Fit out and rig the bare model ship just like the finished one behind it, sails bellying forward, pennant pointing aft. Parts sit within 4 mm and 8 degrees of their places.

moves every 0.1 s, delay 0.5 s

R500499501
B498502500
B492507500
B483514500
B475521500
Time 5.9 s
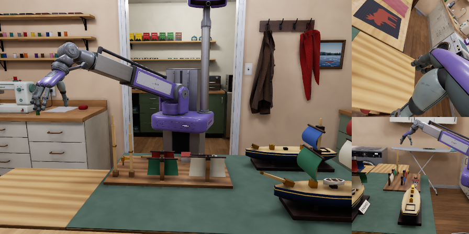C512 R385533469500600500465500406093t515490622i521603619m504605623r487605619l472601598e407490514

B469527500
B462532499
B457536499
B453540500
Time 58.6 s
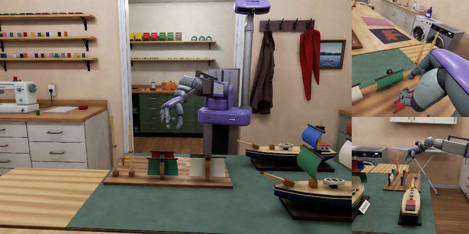C512 R492554473508587452412484456011t515526622i515570623m507536587r492531578l482532570e520519535

R455497493493516495500
R457498493493515494500
R460498493493514495500
R467499493494512496500
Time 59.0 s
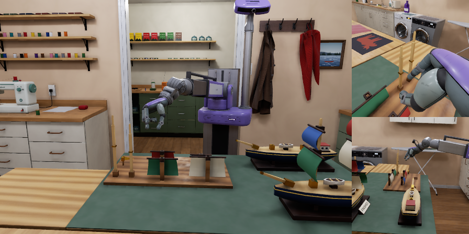C512 R472553470503580440403489480011t515526622i515570623m507536587r492531578l482532570e508520530

R476501493496509497500
R485502492498506498500
R494502491
R499501493
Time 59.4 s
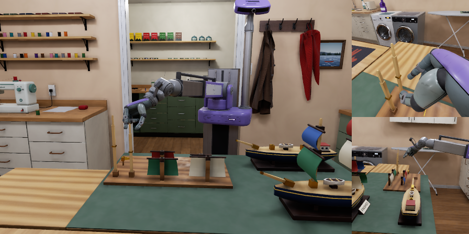C512 R453552466495573432400497503011t515526622i515570623m507536587r492531578l482532570e496521524

R501500497
hold
hold
hold
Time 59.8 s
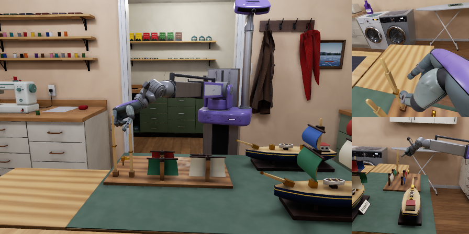C512 R445553462492571430401500512011t515526622i515570623m507536587r492531578l482532570e490522518

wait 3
R501498502
hold
hold
R500499501
R500499500
R500501497499500500500
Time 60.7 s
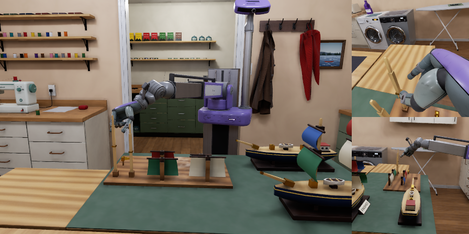C512 R446553461491571430401500512011t515526622i515570623m507536587r492531578l482532570e491522517

R499503494
R498505489
R498506485
R498506486
R499504490
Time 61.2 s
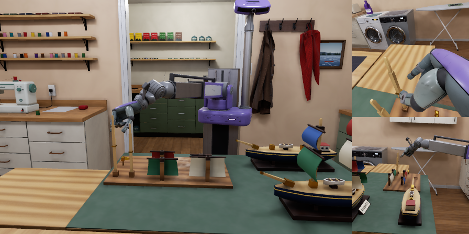C512 R446553461491571430401500512011t515526622i515570623m507536587r492531578l482532570e491523517

R500502495
R500500499
hold
hold
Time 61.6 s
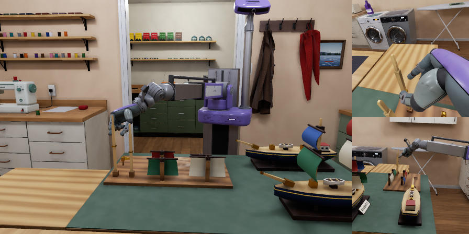C512 R445556455492571430401500512011t515526622i515570623m507536587r492531578l482532570e490525511

Rt500503500i500495499
Rt500504500i501493499
Rt500504500
Rt500504500i500499500
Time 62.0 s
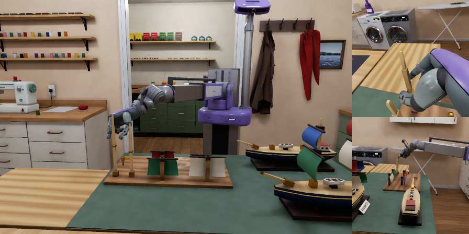C512 R445557453491571430401500512011t515526622i515570623m507536587r492531578l482532570e489526510

Rt500504500i500501500
Rt500504500
Rt500504500
Rt500504500i500501500
Rt500504500i499502500
